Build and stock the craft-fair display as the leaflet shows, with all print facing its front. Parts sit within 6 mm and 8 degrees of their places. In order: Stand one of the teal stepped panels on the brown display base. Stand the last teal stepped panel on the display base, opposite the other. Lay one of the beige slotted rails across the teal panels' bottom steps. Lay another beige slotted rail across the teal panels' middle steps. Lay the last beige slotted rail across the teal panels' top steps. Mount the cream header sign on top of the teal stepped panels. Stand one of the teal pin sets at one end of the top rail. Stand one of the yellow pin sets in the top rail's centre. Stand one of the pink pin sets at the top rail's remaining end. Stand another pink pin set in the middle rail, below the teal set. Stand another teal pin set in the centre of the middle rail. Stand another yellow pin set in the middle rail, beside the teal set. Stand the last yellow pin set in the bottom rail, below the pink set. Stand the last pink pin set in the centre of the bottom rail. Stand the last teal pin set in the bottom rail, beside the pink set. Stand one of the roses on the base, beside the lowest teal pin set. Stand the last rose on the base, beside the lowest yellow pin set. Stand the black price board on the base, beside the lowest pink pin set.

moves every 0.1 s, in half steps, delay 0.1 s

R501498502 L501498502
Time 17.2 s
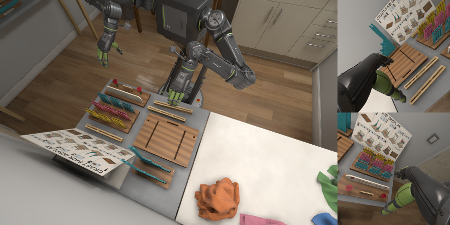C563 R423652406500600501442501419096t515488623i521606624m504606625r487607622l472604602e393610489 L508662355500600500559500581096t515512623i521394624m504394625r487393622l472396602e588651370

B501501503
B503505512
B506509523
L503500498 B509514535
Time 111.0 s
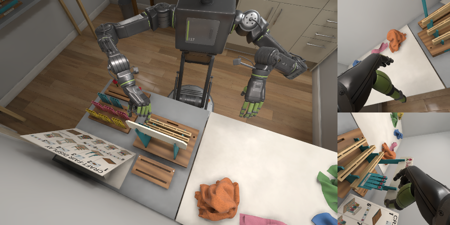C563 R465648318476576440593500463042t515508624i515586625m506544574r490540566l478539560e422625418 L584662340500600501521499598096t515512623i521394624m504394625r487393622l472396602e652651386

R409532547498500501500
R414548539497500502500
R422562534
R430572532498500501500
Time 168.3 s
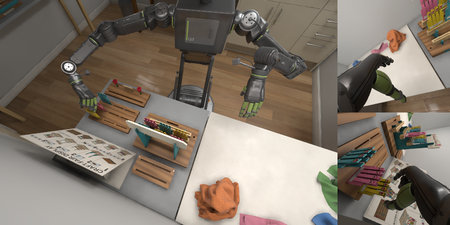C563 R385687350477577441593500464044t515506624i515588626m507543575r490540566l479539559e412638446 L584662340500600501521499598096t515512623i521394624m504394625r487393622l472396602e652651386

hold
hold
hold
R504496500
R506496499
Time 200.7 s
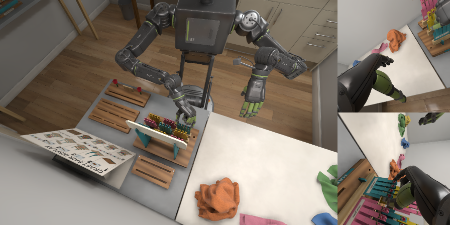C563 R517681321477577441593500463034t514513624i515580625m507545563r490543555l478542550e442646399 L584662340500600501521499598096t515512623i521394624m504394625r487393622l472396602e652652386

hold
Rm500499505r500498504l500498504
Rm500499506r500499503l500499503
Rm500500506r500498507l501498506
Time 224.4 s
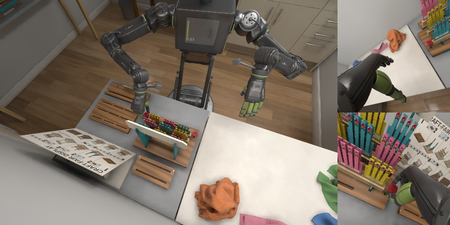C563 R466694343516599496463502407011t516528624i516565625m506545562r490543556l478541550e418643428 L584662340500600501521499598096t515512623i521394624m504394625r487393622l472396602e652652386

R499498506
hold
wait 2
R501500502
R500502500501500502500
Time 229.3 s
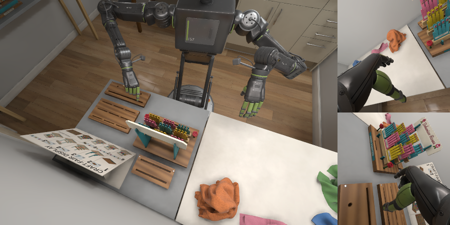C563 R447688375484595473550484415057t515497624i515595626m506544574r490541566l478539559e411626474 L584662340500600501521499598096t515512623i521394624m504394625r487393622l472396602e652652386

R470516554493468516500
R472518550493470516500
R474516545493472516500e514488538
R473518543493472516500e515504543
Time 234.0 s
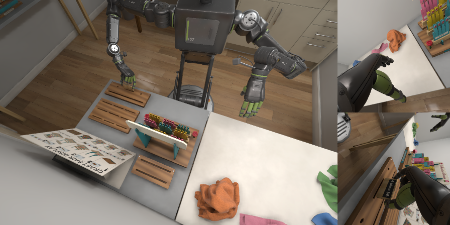C563 R430701401479582447593500464043t515508625i515588626m507544565r490541558l479540552e420625498 L584661340500600500521500598096t515512623i521394624m504394625r487393622l472396602e651652386

R570470442
R580478432
R582482431
R583486432499500498500
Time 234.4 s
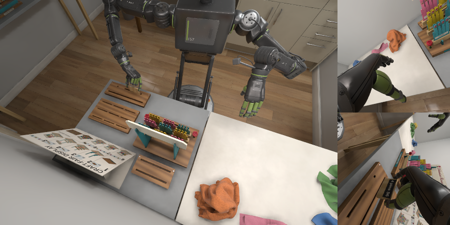C563 R442695392479582447593500464043t515508625i515588626m507545563r490542556l478541551e415623488 L584661340500600500521500598096t515512623i521394624m504394625r487393622l472396602e651652386

R583488432
R582490431
R580492432
R580492432e500532390
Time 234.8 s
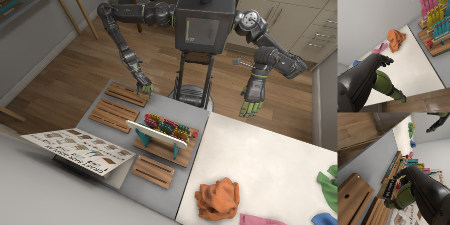C563 R462693374480582447593500464043t515508625i515588626m507545563r490542556l478541551e411630467 L584661340500600500521499598096t515512623i521394624m504394625r487393622l472396602e651652386

R580494432
R578498433
R578500433
R578500433
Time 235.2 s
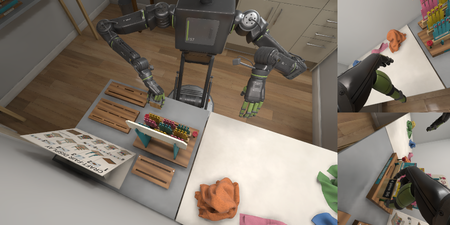C563 R480692359479582447593500464043t515508625i515588626m507545563r490542556l478541551e413637442 L584662340500600501521499598096t515512623i521394624m504394625r487393622l472396602e651652386

R579504434
R577512438
R567518444
R542524465
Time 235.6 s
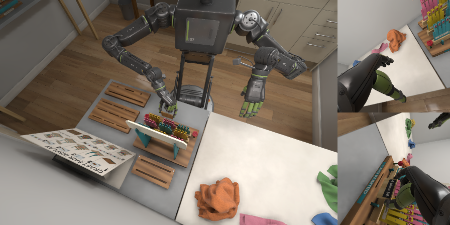C563 R497694343479582447593501464043t515508625i515588626m507545563r490542556l478541551e423645420 L584662340500600501521499598096t515512623i521394624m504394625r487393622l472396602e652652386

R518526487
R503518501
hold
hold
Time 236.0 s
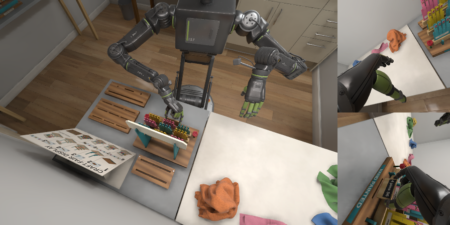C563 R503699338479582447593501464043t515508625i515588626m507545563r490542556l478541551e428649414 L584662340500600501521499598096t515512623i521394624m504394625r487393622l472396602e652652386

hold
hold
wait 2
R498498504
hold
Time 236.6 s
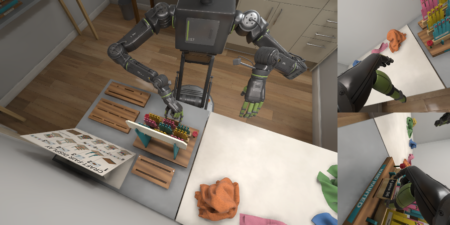C563 R503699338479582446593500464043t515508625i515588626m507545563r490542556l478541551e428649414 L584662340500600501521499598096t515512623i521394624m504394625r487393622l472396602e652652386

hold
hold
R497504502503500501500
R497510502
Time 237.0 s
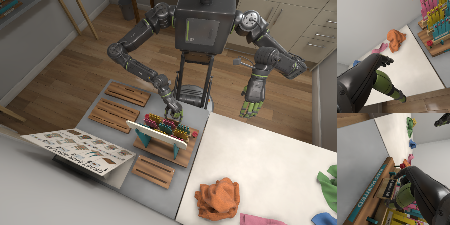C563 R503699339479582447593500464043t515508625i515588626m507545563r490542556l478541551e428649414 L584662340500600501521499598096t515512623i521394624m504394625r487393622l472396602e652652386

R499512503
R499512503500502500500
R499512503
R499514503
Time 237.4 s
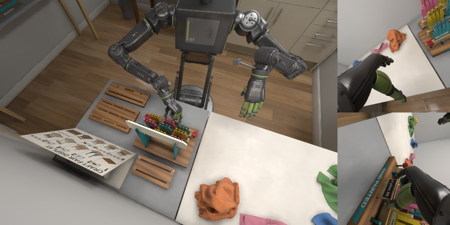C563 R502702339478583448593501463043t515508625i515588626m507545563r490542556l478541551e428650415 L584662340500600501521499598096t515512623i521394624m504394625r487393622l472396602e652652386

R499514503
R499514503
R499508503
hold
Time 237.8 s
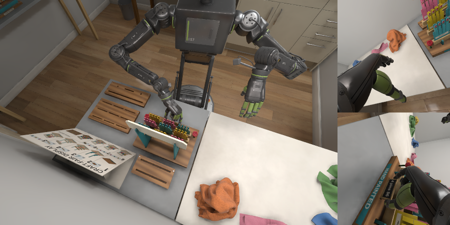C563 R502706339478583448593501463043t515508625i515588626m507545563r490542556l478541551e429652415 L584662340500600501521499598096t515512623i521394624m504394625r487393622l472396602e652652386

hold
Rt500506500i500494500
R498498501t500501500i500500501
Rt500498500i500502500
Rt500496500i500504500
Rt500495500
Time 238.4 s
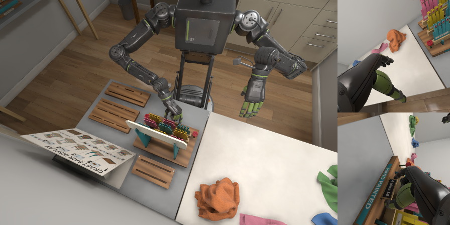C563 R502706339478583448593501463045t515507625i515590626m507545563r490542556l478541551e429653415 L584662340500600501521499598096t515512623i521394624m504394625r487393622l472396602e652652386

hold
Rt500497500m500499505r500499504l500499502
Rt500498500m500498507l501498505
Rt500498500m500498508r500499507l500499504
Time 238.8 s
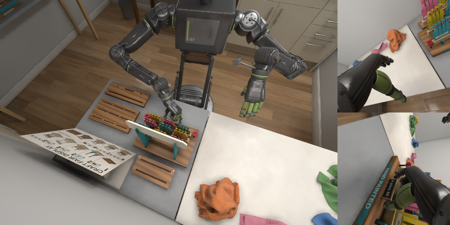C563 R502706339478582448593501463051t515503625i515593626m507544563r490542557l478541552e429653415 L584662340500600501521499598096t515512623i521394624m504394625r487393622l472396602e652652386

Rm500500506
Rm500501505r500500504l500500502
hold
Rr500500502
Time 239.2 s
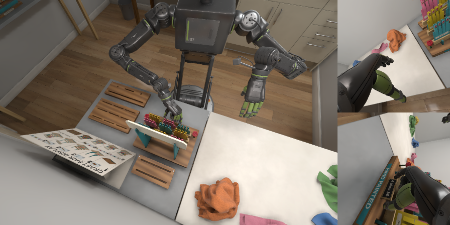C563 R502706339478582448593501463052t515501625i515593626m507543572r490541564l478540556e429653415 L584662340500600501521499598096t515512623i521394624m504394625r487393622l472396602e652652386

Rl501500502
hold
Rr500500501
Rl500500501
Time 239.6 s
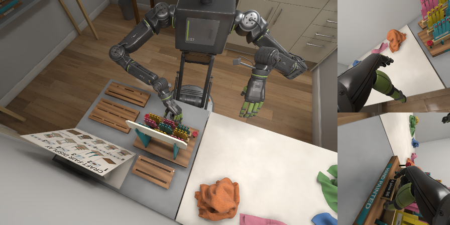C563 R502706339478582448593501463052t515501625i515593626m507544574r490541565l479540558e429653415 L584662340500600501521499598096t515512623i521394624m504394625r487393622l472396602e652652386

hold
hold
hold
R501474502
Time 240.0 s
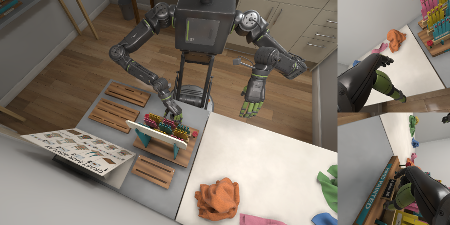C563 R502706339478583448593501463052t515501625i515593626m507544574r490540566l478539559e429653415 L584662340500600501521499598096t515512623i521394624m504394625r487393622l472396602e652652386

R501448506t500493500i500507500e491466494
R506436522t500487498i500513498
R515438543
R524452570
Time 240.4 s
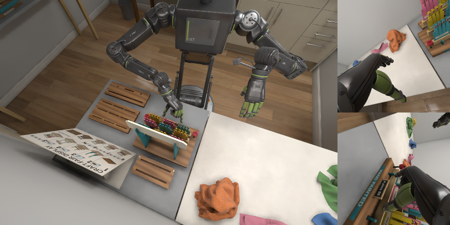C563 R503695342478582448593501463066t515492624i515603625m507544574r490540566l478539559e427647414 L584662340500600501521499598096t515512623i521394624m504394625r487393622l472396602e652651386

R529466585
R528478575
R521486553
R512494528
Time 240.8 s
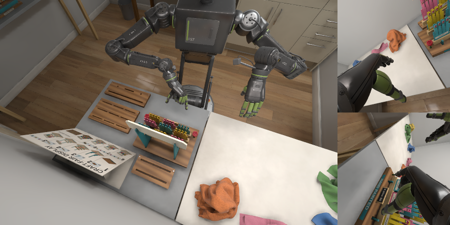C563 R509689358478582447593501463071t515488623i515606624m507544574r490541566l478539559e426647417 L584662340500600501521499598096t515512623i521394624m504394625r487393622l472396602e652652386

hold
R501498502
hold
hold
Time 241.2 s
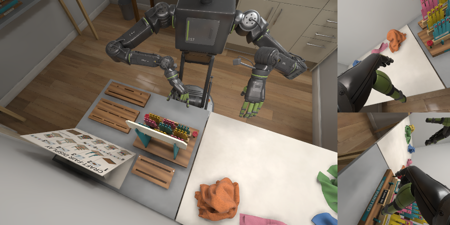C563 R510688360478582448593501463071t515488623i515606624m507544574r490541566l478539559e426648417 L584662340500600501521499598096t515512623i521394624m504394625r487393622l472396602e652652386

hold
hold
R498498501
hold
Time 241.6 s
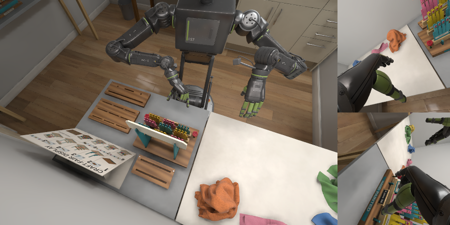C563 R510688360478582448593501463071t515488623i515606624m507544574r490541566l478539559e426648417 L584662340500600501521499598096t515512623i521394624m504394625r487393622l472396602e652652386

hold
hold
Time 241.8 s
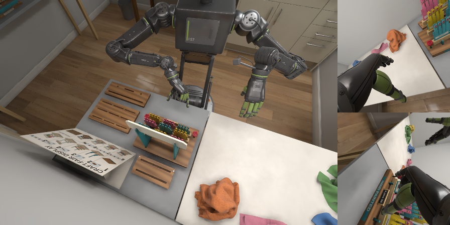C563 R510688360478582448593501463071t515488623i515606624m507544574r490541566l478540559e426648417 L584662340500600501521499598096t515512623i521394624m504394625r487393622l472396602e652652386

hold
hold
hold
hold
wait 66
done
